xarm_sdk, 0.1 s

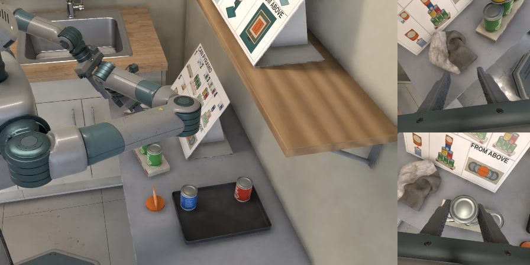R 522 119 173, 51 3 -86, 5 -100 0, 57. L 474 353 151, 44 -28 -86, -74 -65 -17, 60. Base. Camera 7 -1086 1225, 40 64 -65, 87 -49 6
right.set_servo_cartesian([521.7, 119.3, 172.7, 179.8, -31.0, 3.2])
right.set_gripper_position(379)
left.set_servo_cartesian([474.3, 353.0, 150.6, -168.8, -29.1, -54.5])
left.set_gripper_position(395)
base.move(0.0, 0.0, 0.0)

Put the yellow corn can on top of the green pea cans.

right.set_servo_cartesian([520.6, 119.8, 167.7, 179.7, -31.1, 3.3])
right.set_gripper_position(312)
left.set_servo_cartesian([474.3, 353.2, 150.4, -168.8, -29.1, -54.5])
base.move(0.1, 0.2, 0.0)
